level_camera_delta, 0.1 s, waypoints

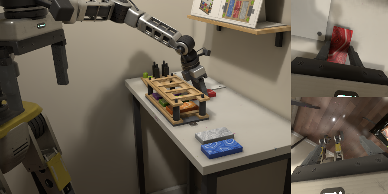R -186 170 488, 0 100 0, -37 0 -93, 110. L 200 444 1148, 33 94 11, 32 0 -95, 51. Base. Camera 465, -2 37 93, 100 5 0

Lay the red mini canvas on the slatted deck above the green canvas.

R500500501 L500480500500500501491 B500500500
